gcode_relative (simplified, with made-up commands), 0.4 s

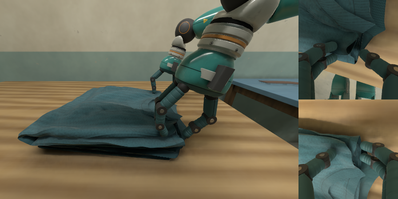R 549 -236 47, 11 30 -95, -32 -89 -32, 40, tips 0 -29 145, 12 28 146, -12 28 146. L 320 -149 58, 11 28 -95, -31 -90 -30, 37, tips 0 27 145, 12 -27 147, -12 -27 146. Base. Head -22 24. Camera 186 -35 198, 85 -34 -41, -38 -93 0

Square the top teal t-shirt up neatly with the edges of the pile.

T1 G91 G1 X1.5 Y4.3 Z-0.6 A1.6 B-0.6 C0.0 S28.5
T1 M100 (thumb) 0.0 4.4 0.0
T1 M100 (index) 0.0 -4.9 0.0
T1 M100 (middle) 0.0 -3.7 0.0
T2 G91 G1 X1.6 Y4.3 Z-2.9 A1.4 B-1.1 C0.0 S22.9
T2 M100 (thumb) 0.0 -5.6 0.0
T2 M100 (index) 0.0 5.3 0.0
T2 M100 (middle) 0.0 4.0 0.0
